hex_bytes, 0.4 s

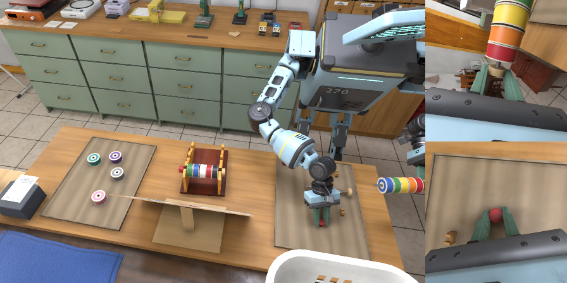R 390 931 476, 9 86 -50, -98 0 -17, 24. L 691 752 516, -18 40 -90, 0 91 41, 30. Base. Camera 955, 0 73 68, 100 0 0

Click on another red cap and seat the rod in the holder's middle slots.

9077BC5B88F87A0951FFF800800800800800800FFB800800800
